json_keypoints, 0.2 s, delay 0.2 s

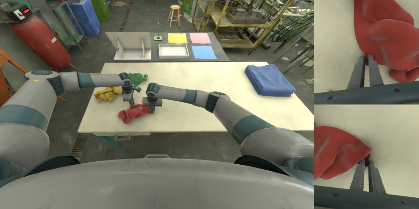R 507 41 836, 0 7 -100, 4 -100 -7, 10. L 573 198 835, -7 0 -100, -99 11 7, 11. Base. Head 0 58. Camera 124 0 1558, 53 0 -85, 0 -100 0
{"right": {"points": [506.8, 32.6, 955.5, 506.3, 56.1, 836.9, 507.5, 25.9, 834.8]}, "left": {"points": [581.2, 197.7, 955.1, 557.8, 199.9, 836.5, 588.2, 196.5, 834.4]}, "base": [0.0, 0.0, 0.000], "head": [-0.002, 1.011]}

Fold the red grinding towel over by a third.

{"right": {"points": [506.9, 33.0, 952.7, 505.5, 53.9, 833.8, 506.4, 28.7, 832.1]}, "left": {"points": [580.1, 197.2, 952.5, 560.0, 200.0, 833.6, 583.8, 197.3, 831.9]}}
